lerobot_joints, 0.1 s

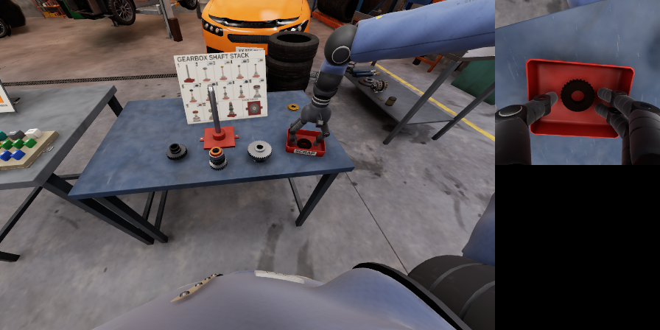R joints 122 49 -125 119 -70 13 80, 663 -301 29, 0 2 -100, 24 97 2, 69, tips 0 -47 177, 15 45 178, -15 45 178. Torso joints 495. Base. Camera 132 -11 526, 63 -4 -77, -6 -100 0
{"j1.pos": 122.4, "j2.pos": 48.6, "j3.pos": -125.4, "j4.pos": 119.4, "j5.pos": -70.2, "j6.pos": 13.3, "j7.pos": 80.5, "grip.pos": 46, "thumb_x.pos": 0.0, "thumb_y.pos": -46.9, "thumb_z.pos": 177.4, "index_x.pos": 15.2, "index_y.pos": 45.2, "index_z.pos": 178.2, "middle_x.pos": -15.2, "middle_y.pos": 44.7, "middle_z.pos": 178.2, "t1.pos": 495.2, "forward.pos": 0.0, "left.pos": 0.0, "turn_left.pos": 0.0}

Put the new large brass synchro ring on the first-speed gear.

{"j1.pos": 122.6, "j2.pos": 48.7, "j3.pos": -125.2, "j4.pos": 119.4, "j5.pos": -70.5, "j6.pos": 13.6, "j7.pos": 80.5, "grip.pos": 47, "thumb_x.pos": 0.0, "thumb_y.pos": -47.9, "thumb_z.pos": 176.6, "index_x.pos": 15.2, "index_y.pos": 46.0, "index_z.pos": 178.2, "middle_x.pos": -15.2, "middle_y.pos": 45.7, "middle_z.pos": 178.2, "t1.pos": 495.3, "forward.pos": -0.1, "left.pos": 0.0, "turn_left.pos": 0.0}
